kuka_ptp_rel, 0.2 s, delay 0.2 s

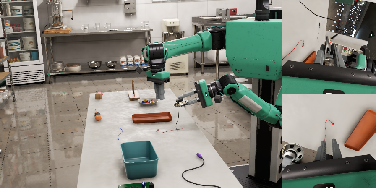R joints 80 34 -71 80 -97 101 58, 679 -216 166, -5 5 -100, -24 -97 -4, 16. L joints 30 -7 -21 97 -143 61 64, 686 -95 167, 57 -76 -31, 18 -25 95, 23. Torso joints 603. Camera 1933 719 606, -74 -62 -26, -63 77 -4

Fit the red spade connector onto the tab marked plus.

R: PTP_REL {A1 -1.94, A2 1.60, A3 -1.12, A4 2.25, A5 -2.10, A6 -3.06, A7 -7.00}
L: GRIP(0.9)
